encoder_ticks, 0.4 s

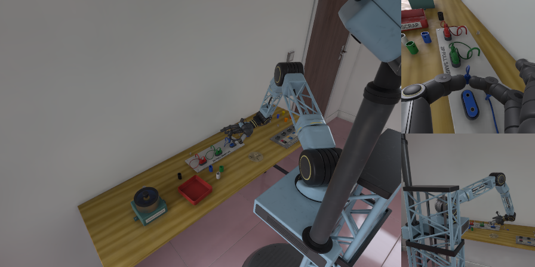R joints 37 65 2 88 62 70 -62, 728 -185 72, 30 83 -47, 94 -34 0, 4, tips 0 -16 158, 30 93 177, 0 11 161, -30 120 161. Torso joints 587. Base. Camera -171 717 1051, 65 -48 -59, -62 -79 -5
2466,2793,2072,3048,2752,2849,1341,4,0,-16,158,30,93,177,0,11,161,-30,120,161,587,0,0,2048

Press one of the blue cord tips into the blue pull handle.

2469,2798,2069,3040,2747,2853,1345,0,0,-9,154,30,93,176,0,0,155,-30,125,156,587,0,0,2048
